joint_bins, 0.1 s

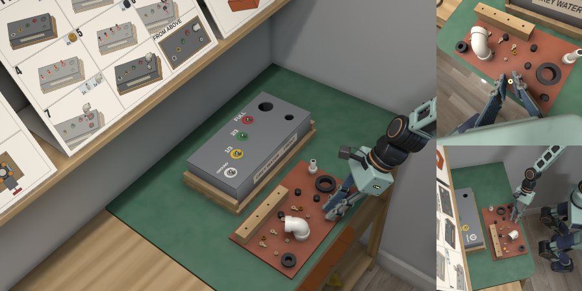R joints 37 17 47 136 46 21 -101, 412 166 833, 22 48 -85, 91 -41 0, 16. Torso joints 229. Base. Camera -160 704 1871, 64 -28 -71, -49 -87 -10

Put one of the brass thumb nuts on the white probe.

128 128 128 128 128 128 128 0 128 128 128 128
